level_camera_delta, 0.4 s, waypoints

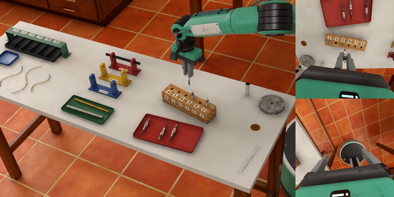R 294 1131 1857, 0 100 0, 65 0 76, 110. L 14 1213 1438, 0 100 0, -74 0 67, 12. Camera 1398, -8 68 73, 99 12 0

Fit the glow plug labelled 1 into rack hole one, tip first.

R499500500500500500500 L457539538500500500488
